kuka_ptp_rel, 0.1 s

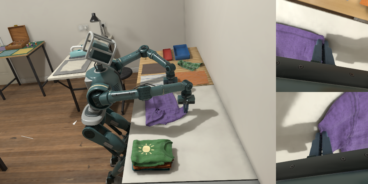R joints 100 14 -117 49 -64 81 -60, 604 -151 15, -6 1 -100, -100 -1 6, 4. L joints 106 25 -117 80 112 -77 -41, 514 131 14, -9 -1 -100, 100 1 -9, 4. Torso joints 254. Base. Camera 475 -1387 950, -13 85 -51, 99 6 -14

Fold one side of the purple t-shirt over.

R: PTP_REL {A1 1.67, A2 1.09, A3 0.04, A4 2.92, A5 -0.26, A6 0.12, A7 1.64}
R: GRIP(6.0)
L: PTP_REL {A1 0.59, A2 0.28, A3 0.03, A4 1.02, A5 -0.42, A6 0.19, A7 0.76}
L: GRIP(5.2)
